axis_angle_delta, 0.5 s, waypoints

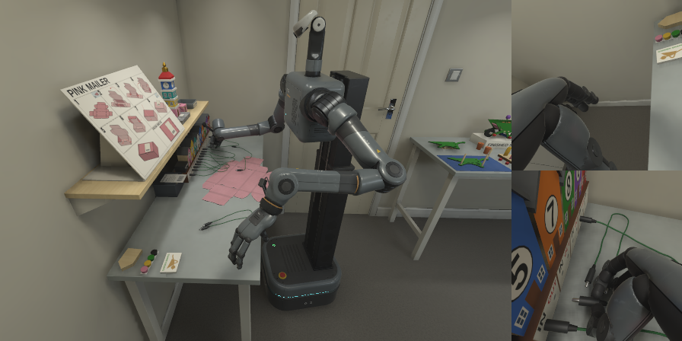R 510 -507 26, 44 0 -90, -40 -90 -20, 0, tips 16 33 107, 25 54 109, 6 45 64, -14 43 57. L 386 524 174, 0 0 -100, -88 -47 0, 96, tips 17 13 122, 29 -106 123, 6 -107 125, -18 -107 121. Base. Camera 446 1035 743, -13 -85 -51, -99 15 0

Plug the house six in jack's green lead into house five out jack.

right position: 2.0 -0.4 -0.3; rotation: -0.05 -0.18 -0.98 2.6; gripper: 0.0; thumb: 0.1 0.5 -0.2; index: 0.0 -0.5 -0.3; middle: 0.0 0.0 0.0; ring: 0.0 0.0 0.0
left position: 0.0 0.0 0.0
base: 0.0 0.0 0.0
